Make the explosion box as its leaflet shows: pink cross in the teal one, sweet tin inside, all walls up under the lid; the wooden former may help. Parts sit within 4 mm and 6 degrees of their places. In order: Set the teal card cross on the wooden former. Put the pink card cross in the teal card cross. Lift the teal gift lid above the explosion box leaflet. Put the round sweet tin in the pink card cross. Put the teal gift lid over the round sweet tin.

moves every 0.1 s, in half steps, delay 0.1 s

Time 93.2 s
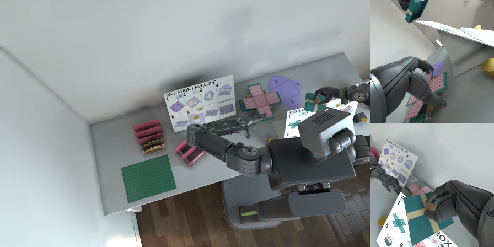C569 R657803396465591479449500586015t512524604i520551605m504553604r492536547l481535543e732748329 L597860384530593521422536449072t512503604i520419605m505418605r491466555l482467550e502792348

L567528389488464514500
L559526400489466512500
L550520416490472510500
L534514441493480508500
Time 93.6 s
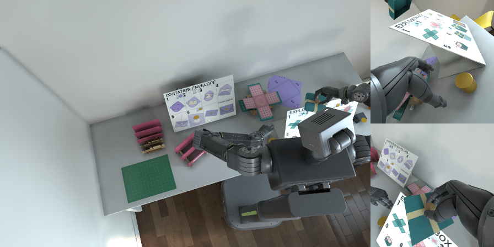C569 R657803395465591479449500586015t512524604i520551605m504553604r492536547l481535543e732748329 L608865367519596519432527432072t512503604i520419605m505418605r491466555l482467550e511805344

L519506465
L508502486499496502500
L500500496
hold
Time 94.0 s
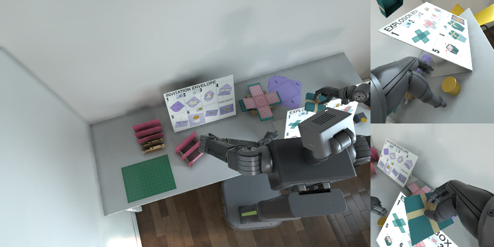C569 R657803395465591479449500586015t512524604i520551605m504553604r492536547l481535543e732749329 L610866363516597518435524428072t512503604i520419605m505418605r491466555l482467550e515808342

hold
L512516504496500507500
L523534508494500515500
Rt501519494 L534548514491500520500
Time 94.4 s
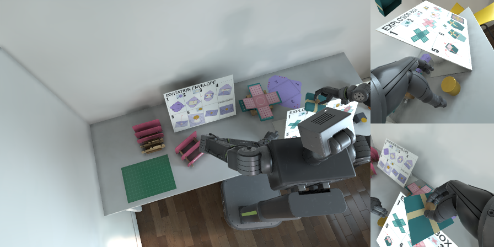C569 R657803395465591479449500586015t512524604i520551605m504553604r492536547l481535543e732748329 L612869364513598516434521428072t512503604i520419605m505418605r491466555l482467550e517809343

L534550514490500522500
L525548509493500517500e556512523
L514544503496500512500
L504542500
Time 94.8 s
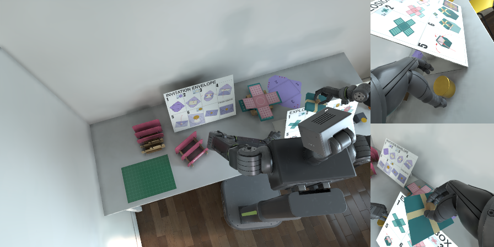C569 R657803396465591479449500586015t512524604i520551605m504553604r492536547l481535543e732748329 L616878366503599512432510427072t512503604i520419605m505418605r491466555l482467550e527811347

L501538498
L499528497
hold
hold
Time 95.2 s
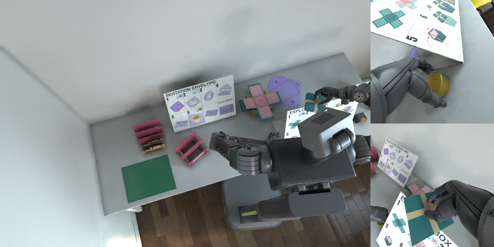C569 R657803395465591479449500586015t512524604i520551605m504553604r492536547l481535543e732748329 L616882366502599512432510427072t512503604i520419605m505418605r491466555l482467550e529813346

hold
hold
Lt500495500i500504500m500505500
hold
Lt500495500i500504500m500505500
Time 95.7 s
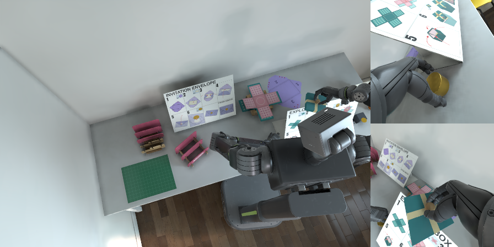C569 R657803395465591479449500586015t512524604i520551605m504553604r492536547l481535543e732748329 L616882366502599512432510427065t512499605i520422606m505422605r491466555l482467550e529813346

Lt500496500i500504500m500505500
Lt500495500i500504500m500505500
Li500504500m500505500
Lt500496500i500504500m500505500
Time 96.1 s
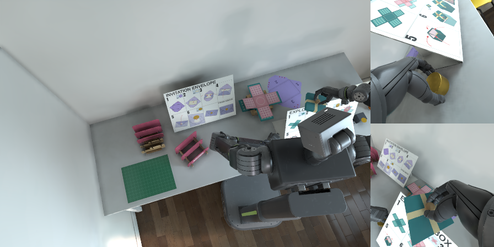C569 R657803396465591479449500586015t512524604i520551605m504553604r492536547l481535543e732748329 L616882366502599512432510427055t512494605i520426605m505428605r491466555l482467550e529813346

Lt500496500i500504500m500505500
Lt500496500i500505500m500505500
Lt500496500i500505500m500505500
Lt500501500i500505500m500500501
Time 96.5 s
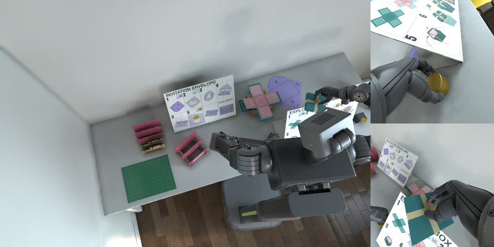C569 R657803396465591479449500586015t512524604i520551605m504553604r492536547l481535543e732748329 L616882366502599512432510427047t512491605i520432605m505432605r491466555l482467550e529813346

Lt500501500i500505500m500499500
Li500501500m500501500
Lt501482498i499507499m500509498r500500499l501500499
Lt503465491i498514497m500517495r500500498l500500498
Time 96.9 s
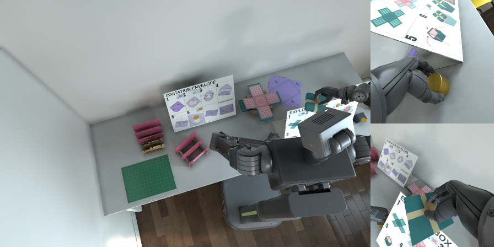C569 R657803396465591479449500586015t512524604i520551605m504553604r492536547l481535543e732748329 L616882366502599512432510427044t512490605i520434605m505434605r491466555l482467549e529813346

Lt505455483i498521494m499521492l501500498
Lt504457484m499521492r500500498l501500498
Lt504457483i498524494m499524492r500500498l501500498
Lr500500498
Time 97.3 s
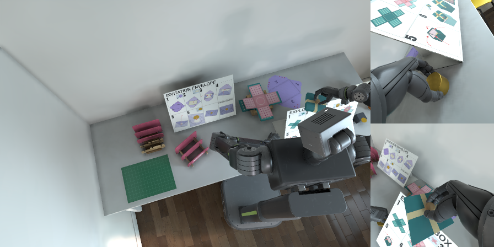C569 R657803396465591479449500586015t512524604i520551605m504553604r492536547l481535543e732748329 L616882366502599512432510427041t513488605i520434605m504434605r491466552l483467547e529813346

Lt504457483r500500498l500500498
hold
Lr500500498l500500498
L496494498
L490466497r500499498l500499498
L482432495e470476518
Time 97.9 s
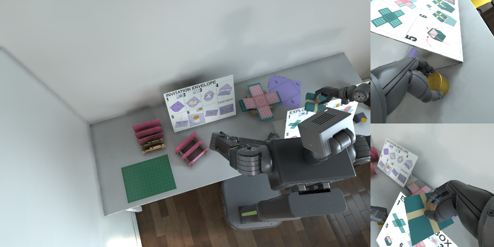C569 R657803396465591479449500586015t512524604i520551605m504553604r492536547l481535543e732748329 L616881366502599512432510427041t513488605i520435605m504434605r492466549l482467544e528813346

L475398496e457462525
L470382502500498500500e452454531
L467392532500496500500r500499499l500499499
L469414565500494500500
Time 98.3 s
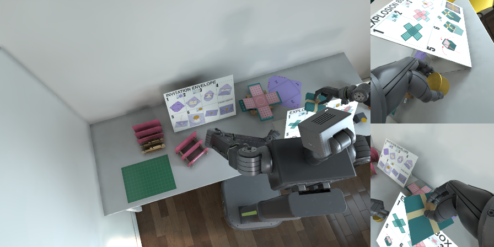C569 R657803395465591479449500586015t512524604i520551605m504553604r492536547l481535543e732748329 L611862368502599512433510426041t513488605i520435605m504434605r492465548l482465543e521806350

L477446597500492500500
L483470616500492500500e494454545
L486486627500490500500t503457483r500499499e505458546
L487490629500490500500e510460544
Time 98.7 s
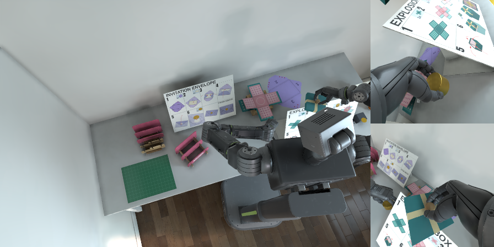C569 R657803396465591479449500586015t512524604i520551605m504553604r492536547l481535543e732748329 L608857387502599511437510423041t512488605i520435605m504434605r492464547l482465543e518798357

L487492629500490500500e515464540
L486492627500490500500e520466538
L486492627500490500500e526468537
L486492627503490499500e531470535
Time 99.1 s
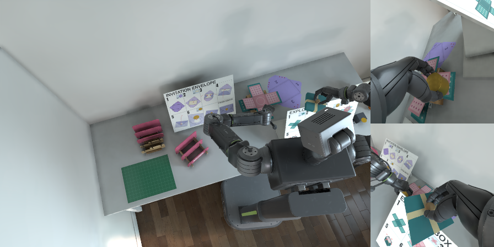C569 R657803396465591479449500586015t512524604i520551605m504553604r492536547l481535543e732748329 L606857406501599511441509420041t511488605i520435605m504434605r492464547l482465542e521793364

L486492627503490499500e536470535
L486496622503490499500e543474535
L488508603
L490524577502494501500
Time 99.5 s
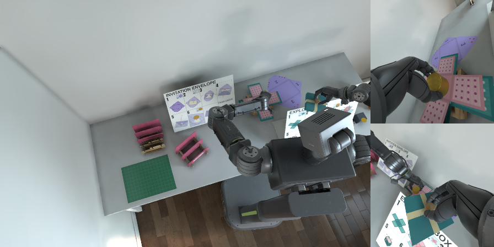C569 R657803396465591479449500586015t512524604i520551605m504553604r492536547l481535543e732748329 L604856427500599511445509417041t511488605i520435605m504434605r492464547l482465542e528788370

L494540545
L497550519
L496540503501498498500
hold
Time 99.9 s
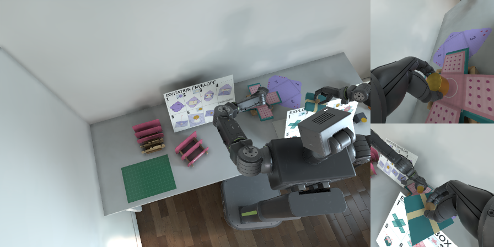C569 R657803396465591479449500586015t512524604i520551605m504553604r492536547l481535543e732748329 L603864433500599511446509416041t511488605i520435605m504434605r492464547l482465542e533791370

hold
hold
L499500497
hold
L501504498
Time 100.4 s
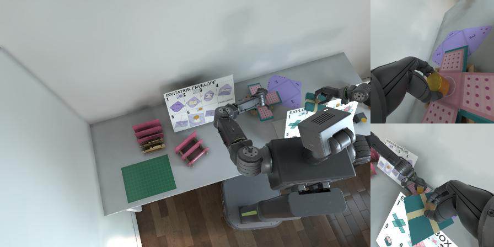C569 R657803396465591479449500586015t512524604i520551605m504553604r492536547l481535543e732748329 L603864433500599511447510416041t511488605i520435605m504434605r492464547l482465542e533791369

L501512498t506457482i497524493m501523491
L503520499
L505524498
L503522499
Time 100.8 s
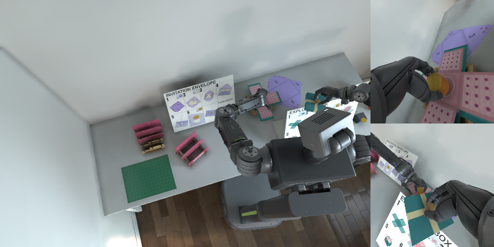C569 R657803396465591479449500586015t512524604i520551605m504553604r492536547l481535543e732748329 L604867433501599511447510416041t512489604i520435605m505434605r492464547l482465542e536793369

L501520498
L499516497
L497516496
L493516496
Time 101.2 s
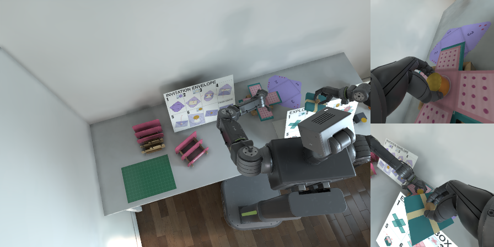C569 R657803396465591479449500586015t512524604i520551605m504553604r492536547l481535543e732748329 L604870433501599511447510416041t512489604i519435605m506434605r492464547l482465542e537794368

L493518496
L492522498
L494524499
L495524497
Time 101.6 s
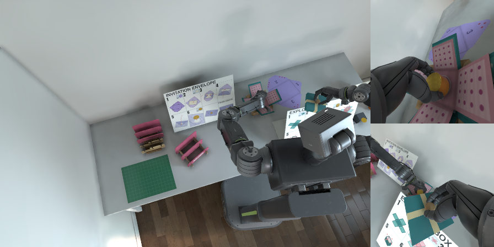C569 R657803395465591479449500586015t512524604i520551605m504553604r492536547l481535543e732748329 L603873433501599512447510416041t512489604i519435605m506434605r492464547l482465542e538796368

L496526495
L496528495
L497526496
L496532495
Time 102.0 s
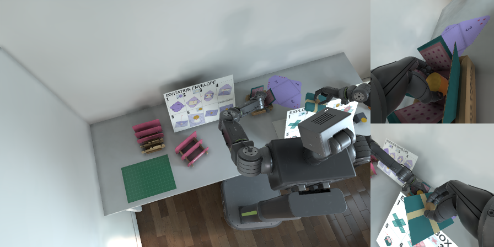C569 R657803395465591480449500586015t512524604i520551605m504553604r492536547l481535543e732748329 L603875433501599511447510416041t512489604i519435605m506434605r492464547l482465542e540797367

L497536496
L498530499t505456483i499523494m499522492
L498518499
L497512496502500501500
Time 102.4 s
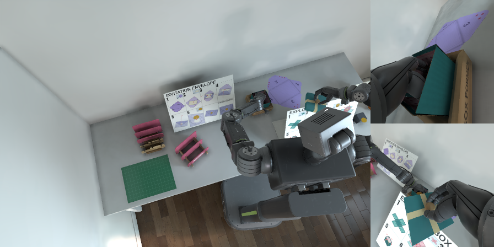C569 R657803396465591479449500586015t512524604i520551605m504553604r492536547l481535543e732748329 L603881433500599511447509416041t512489604i520435605m505434605r492464547l482465542e543799366

L497510496
L499510497
L499506497
hold
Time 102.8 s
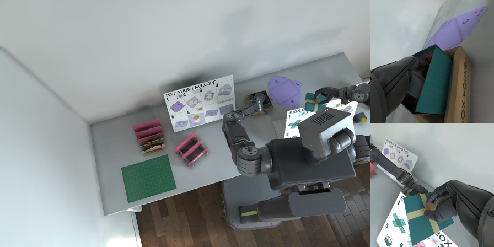C569 R657803395465591480449500586015t512524604i520551605m504553604r492536547l481535543e732748329 L603882433500599512447510416041t511489604i521436605m505434605r492464547l482465542e545800365

hold
L498498499
hold
hold
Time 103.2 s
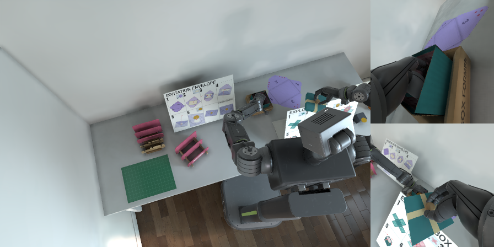C569 R657803396465591479449500586015t512524604i520551605m504553604r492536547l481535543e732748329 L603882433500599511447510416041t511489604i521436605m505434605r492464547l482465542e545800365

hold
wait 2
Lt507456483i496523494
hold
Lt507457484i496522494m499521493
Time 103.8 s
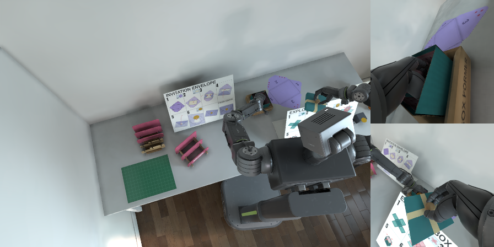C569 R657803396465591479449500586015t512524604i520551605m504553604r492536547l481535543e732748329 L603882433500599511447510416041t512489604i520435605m505435605r492464547l482465542e544800365

Lt502478496i499511498m500511498
Lt499500500i501500500m501500500
Lt498501500i502499500m501499500
Lt499501500i501499500m500498500
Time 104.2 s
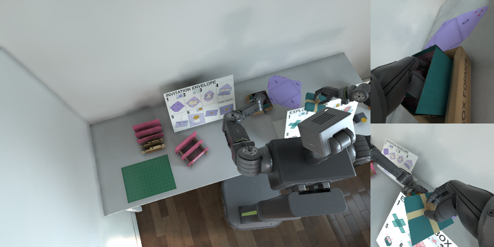C569 R657803396465591479449500586015t512524604i520551605m504553604r492536547l481535543e732748329 L603882433500599511447510416045t512492604i521434605m505433605r492464547l482465542e544800365

Lt499501500i500498500m500498500
Lt500502500i500497500m500497500
Lt500507499i499492500m500492500r500500501l500501501
Lt501505500r500502505l500502504
Lt501502500i499496500m500496500r500501504l500501503
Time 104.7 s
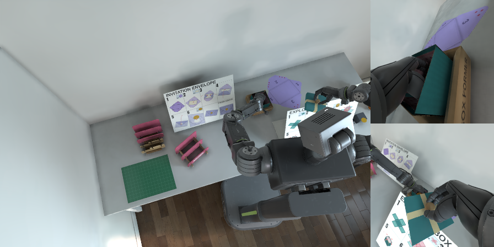C569 R657803396465591479449500586015t512524604i520551605m504553604r492536547l481535543e732748329 L603882433500599511447510416058t512497604i521427605m505426605r492465548l482466544e544800365

Lm500501500r500502504l501501505
Lt500498500r500502503
L497496496m500501500l501501503
L497488496r500500502
